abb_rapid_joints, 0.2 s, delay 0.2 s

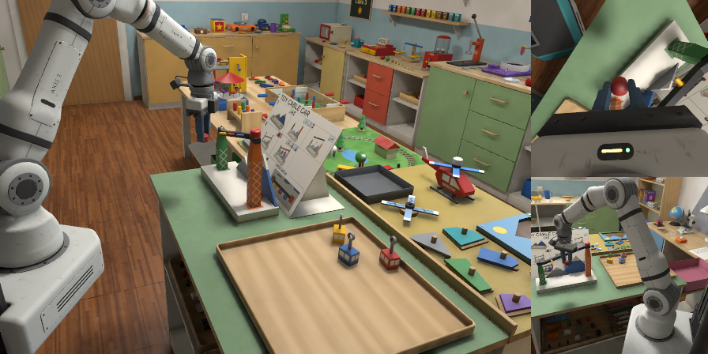R joints 24 28 96 -1 56 -106, 558 -228 216, 0 -1 -100, 99 -14 0, 29. Torso joints 486. Base. Camera -596 -618 668, 89 15 -43, 19 -98 4
MoveAbsJ [24.3,27.7,96.2,-0.9,56.0,-105.8], vmax, fine, tool0;
g_MoveTo 28.6;
Set_torso [486.3];
Set_base [0.0,0.0,0.0];

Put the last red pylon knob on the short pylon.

MoveAbsJ [19.6,39.4,71.5,-0.6,68.5,-135.5], vmax, fine, tool0;
g_MoveTo 0.0;
